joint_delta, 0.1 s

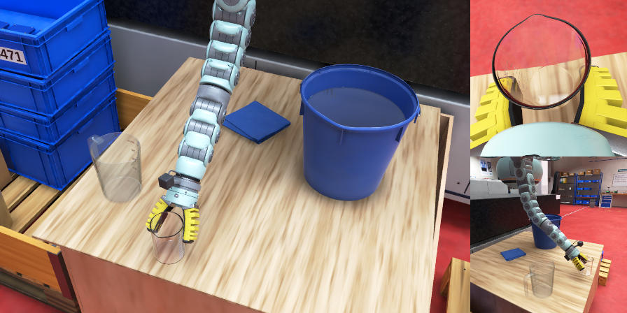R joints -51 3 2 11 -5 -2 10, 518 292 631, 52 56 -65, 73 -68 0, 60. Torso joints 596. Camera 668 974 1444, -30 -70 -65, -93 38 2

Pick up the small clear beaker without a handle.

R499500500501503499498490 T525
